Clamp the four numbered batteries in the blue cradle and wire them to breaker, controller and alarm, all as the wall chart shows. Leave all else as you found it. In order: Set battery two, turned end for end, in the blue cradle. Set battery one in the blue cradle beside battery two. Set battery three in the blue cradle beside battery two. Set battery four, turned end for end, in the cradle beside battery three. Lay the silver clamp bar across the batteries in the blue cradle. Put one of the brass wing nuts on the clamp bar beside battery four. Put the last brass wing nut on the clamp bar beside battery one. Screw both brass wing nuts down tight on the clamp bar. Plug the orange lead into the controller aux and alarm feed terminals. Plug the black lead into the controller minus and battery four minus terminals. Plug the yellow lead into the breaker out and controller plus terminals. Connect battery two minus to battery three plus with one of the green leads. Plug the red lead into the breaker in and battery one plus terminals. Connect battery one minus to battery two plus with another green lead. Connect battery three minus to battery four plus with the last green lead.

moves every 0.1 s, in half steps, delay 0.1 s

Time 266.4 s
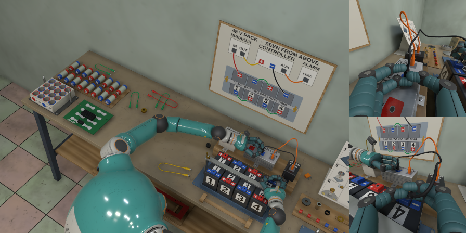C547 R631866495515519597599492486000t500496622i512498624m488508631e580864379 L627866535594521475474499403000t500500621i512495630m488504623e499858567

R496528502t500513495 L498538498i500518488m500510496
R496526502m500478485 L500536496t500488494i500519488m500511495
R496516504t500513493i500488494 L502526496t500488492i500520486m500512493
R496506504m500476483 L502516496m500512493
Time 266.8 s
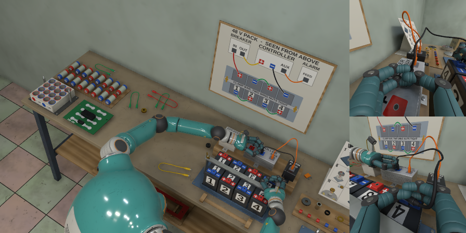C547 R631866495516519597599491486000t500498623i512499625m488508632e580864379 L627866536595521475474499403000t500498623i512496630m488503625e499859567

R498498504t500513492m500476483 L502508496t500488491
R498492502i500487492m500481486 L502502496m500512493
R500488500t500513491i500486492m500489494 L502500494t500488492i500519486m500511493
Ri500486491 L500500494t500492495i500516489m500508496
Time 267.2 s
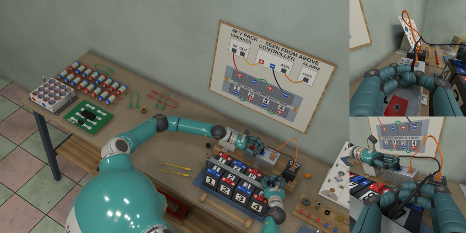C547 R631865496515520597599492487000t500501623i512498626m488494624e581863379 L627866537594523475474499403000t500498623i512497630m488504626e499858567

Rt500513491i500486491m500489493 Lt500495497i500514491m500505497
Rt500513490i500485490m500488491 Lt500498499i500512493m500502499
Rt500513490 L500500500t500501501i500509495m500500501
Rt500513490 Lt500504503i500506497m500497502
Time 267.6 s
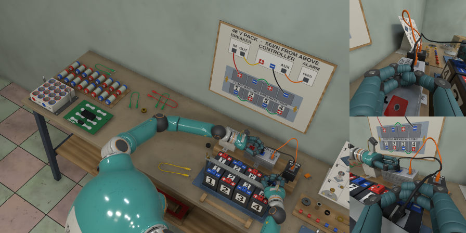C547 R631864496515520597599492487000t500502624i512496627m488494627e581863379 L627866537594523475475499403000t500498624i512497631m488504627e499858567

Lt500507504i500503498m500495503
Lm500494503
hold
Lt500506504
Lm500494503
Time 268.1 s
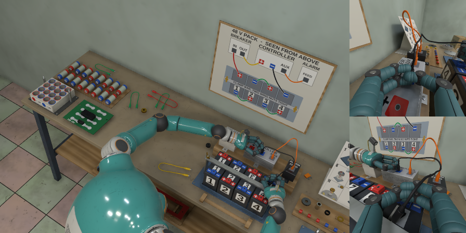C547 R631864496515520597599492487000t500503623i512495627m488493626e581863379 L627866537594523475474499403000t500501624i512498632m488503627e499857567

Lt500507503
Lm500493503
Ri500488491
Lt500507504m500492504
